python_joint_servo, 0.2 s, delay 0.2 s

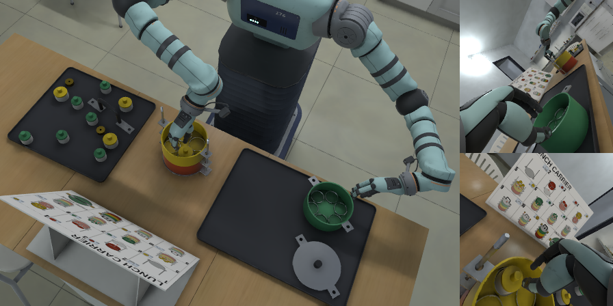R joints 114 45 -92 99 -146 97 -106, 601 -67 127, 2 0 -100, 94 -34 2, 10, tips 13 23 105, 14 54 106, 5 38 53. L joints 19 60 21 79 147 -95 -41, 507 442 91, 27 -44 -86, -46 73 -51, 27, tips 13 -20 104, 18 -59 105, 4 -59 105. Torso joints 136. Base. Camera 1118 222 1125, -48 -13 -87, -40 91 8
right.servo_j([1.995, 0.784, -1.612, 1.730, -2.544, 1.696, -1.842])
right.gripper.move(0.010)
right.move_thumb(0.013, 0.023, 0.105)
right.move_index(0.014, 0.054, 0.106)
right.move_middle(0.005, 0.038, 0.053)
left.servo_j([0.333, 1.051, 0.360, 1.387, 2.572, -1.666, -0.720])
left.gripper.move(0.027)
left.move_thumb(0.013, -0.020, 0.104)
left.move_index(0.018, -0.059, 0.105)
left.move_middle(0.004, -0.059, 0.105)
torso.move(0.136)
base.move(0.000, 0.000, 0.000)

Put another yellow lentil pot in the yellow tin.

right.servo_j([1.969, 1.033, -1.608, 1.822, -2.493, 1.571, -1.971])
right.gripper.move(0.017)
right.move_thumb(0.013, 0.018, 0.105)
right.move_index(0.013, 0.060, 0.106)
right.move_middle(0.005, 0.038, 0.060)
left.servo_j([0.333, 1.051, 0.360, 1.386, 2.572, -1.667, -0.721])
left.move_middle(0.004, -0.060, 0.105)
